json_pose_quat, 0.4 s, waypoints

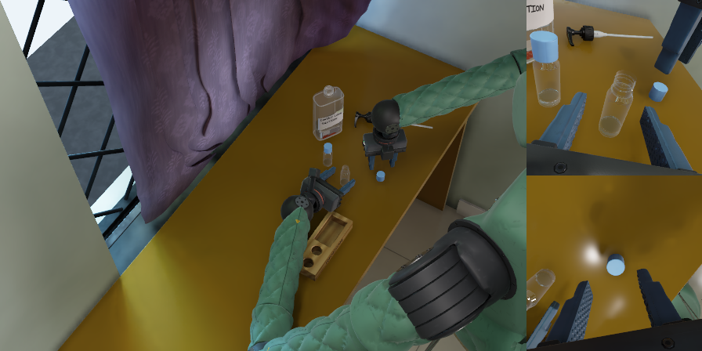R 640 -175 75, 0 0 -100, -48 -88 -1, 48. L 687 -71 43, 23 -92 -31, -97 -24 0, 58. Base. Camera -254 763 1860, 49 -30 -82, -58 -81 -5
{"right": {"position": [0.640, -0.175, 0.075], "rotation": [0.002, -0.969, 0.245, -0.001], "gripper": 0.048}, "left": {"position": [0.687, -0.071, 0.043], "rotation": [0.361, 0.638, -0.500, 0.462], "gripper": 0.058}, "base": [0.000, 0.000, 0.000]}

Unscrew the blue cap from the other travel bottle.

{"right": {"position": [0.696, -0.140, 0.128], "rotation": [-0.001, -0.916, 0.401, 0.000]}, "left": {"position": [0.745, -0.038, 0.081], "rotation": [0.364, 0.634, -0.501, 0.464]}}
